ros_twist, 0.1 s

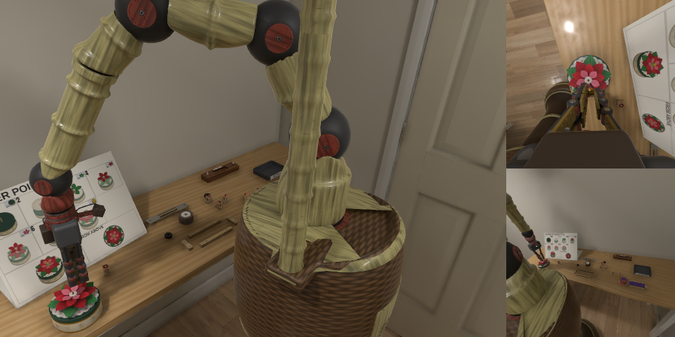R 478 355 924, 0 -1 -100, 95 -31 0, 13. Camera -257 674 1612, 50 -73 -47, -81 -58 4

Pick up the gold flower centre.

twist: {linear: {x: 0.007, y: 0.062, z: -0.032}, angular: {x: 0.01, y: 0.01, z: 0.11}}
gripper: {position: 0.000}
